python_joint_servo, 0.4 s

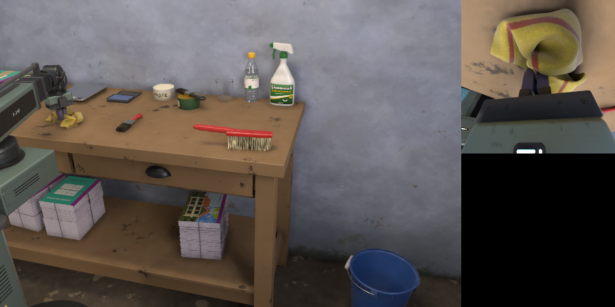R joints -16 58 55 0 -90 -44, 545 139 898, 0 -1 -100, 87 -50 0, 3. Torso joints 611. Base. Camera -808 -958 1525, 86 24 -45, 27 -96 -2
arm.servo_j([-0.273, 0.058, 0.055, -0.004, -1.572, -0.774])
arm.gripper.move(0.003)
torso.move(0.611)
base.move(0.000, 0.000, 0.000)

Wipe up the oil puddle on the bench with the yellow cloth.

arm.servo_j([-0.218, 0.078, 0.075, -0.003, -1.572, -0.829])
arm.gripper.move(0.005)
